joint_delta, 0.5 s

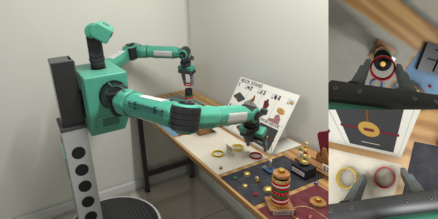R joints 105 75 -119 95 -85 50 -5, 619 -505 54, 38 16 -91, 38 -92 0, 75. L joints 103 40 -102 87 -88 85 69, 687 253 169, 13 6 -99, 38 -92 0, 55. Torso joints 562. Base. Camera -236 -1471 732, 36 86 -36, 91 -42 -7

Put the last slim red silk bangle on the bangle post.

R470495495495493467500500 L468501491502477469506499 B500500500
